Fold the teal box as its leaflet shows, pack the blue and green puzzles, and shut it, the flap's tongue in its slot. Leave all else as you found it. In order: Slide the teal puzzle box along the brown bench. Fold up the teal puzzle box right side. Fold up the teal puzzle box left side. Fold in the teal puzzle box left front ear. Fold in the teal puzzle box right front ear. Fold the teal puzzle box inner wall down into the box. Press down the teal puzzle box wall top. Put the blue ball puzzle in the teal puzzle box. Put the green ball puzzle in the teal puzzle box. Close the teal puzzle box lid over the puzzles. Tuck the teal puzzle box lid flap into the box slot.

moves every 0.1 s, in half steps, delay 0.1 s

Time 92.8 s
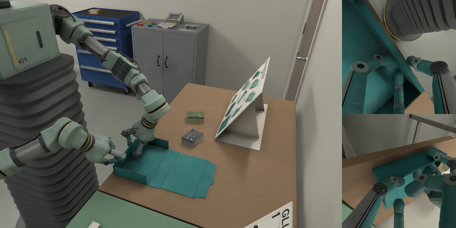C532 R458655429550578538562437547013t500504645i517509608m483510609e366621379 L471662455461590517417457536034t500525647i522487647m479488647e459599505

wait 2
Rt500465512
R494510500
R494488500
R494474500t500466511
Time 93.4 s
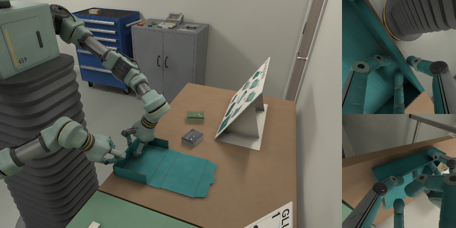C532 R458654429550578538562437547011t500501646i517509608m483510609e366621378 L471662455461590517417457536034t500525647i522487647m479488647e459599505

R495468496
R486464491494494506500t500476506 Lt500507500i506497500m494496500
R474452483488484511500t500481504 Lt500510499i508496500m492495500
R463440473484476516500t500485502 Li507496500m492496499
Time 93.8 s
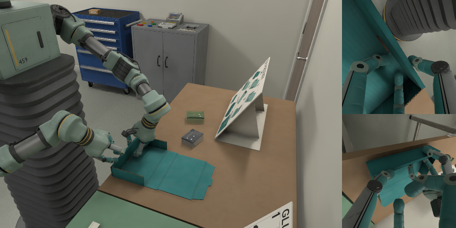C532 R458648428548579538563439549024t500479655i517509608m483510609e368618376 L471662454461590517417457537040t500529647i524486647m477486647e459599505

R458430467482472517500t500503499 Lt500503500m493496500
R456426467481470519500t500524493 Lm494497500
R456426469481470519500t500525494
R463438473484474516500t500519493e528432467
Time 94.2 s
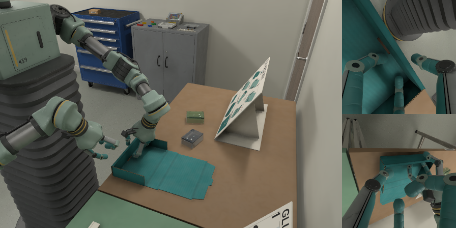C532 R451638423535587535559450563020t500485652i517509608m483510609e371606368 L471662454461590517417457537052t500534647i529484647m470483646e459599505

R476460484490482511500t500510496e518460483 Li502499500
R487480494
Li502498500
Rt500501499 Li501499500m499499500
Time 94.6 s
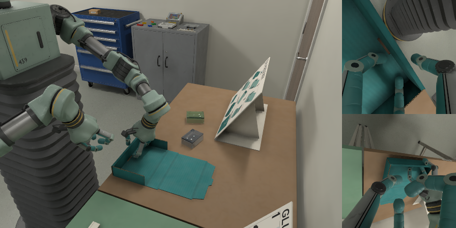C532 R447632419526591534555458572010t500499647i517509608m483510609e374597363 L471662454461590517417457536053t500534647i530483646m469483646e459599505

hold
Lm500499501
hold
L499496504i500499501
L499478504m500499501
L497454503i499500500
L497420503m501500500
